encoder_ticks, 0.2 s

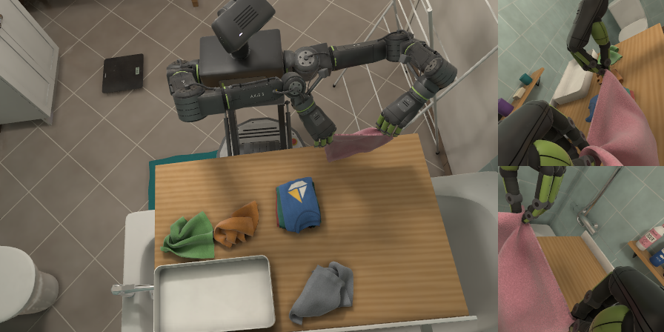R joints 129 -12 -86 87 87 -67 73, 333 257 1123, 7 10 -99, 79 60 12, 0, tips 15 45 124, 22 53 126, 5 44 122, -13 47 122, -28 49 109. L joints 76 97 -39 93 133 -95 -43, 319 440 1138, 10 -16 -98, -54 82 -19, 0, tips 18 -42 123, 20 -59 125, 2 -50 127, -13 -48 122, -27 -49 110. Torso joints 358. Base. Camera 871 118 2248, -38 -9 -92, 4 99 -11
3513,1910,1064,3041,3042,1284,2874,0,15,45,124,22,53,126,5,44,122,-13,47,122,-28,49,109,2911,3148,1602,3111,3565,970,1555,0,18,-42,123,20,-59,125,2,-50,127,-13,-48,122,-27,-49,110,358,0,0,2048

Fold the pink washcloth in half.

3521,1874,1080,3010,3022,1247,2895,0,20,81,102,18,26,113,5,38,119,-13,47,122,-28,49,109,2906,3168,1591,3098,3558,984,1550,0,21,-76,104,20,-41,117,5,-36,119,-13,-48,122,-27,-49,110,359,0,0,2048
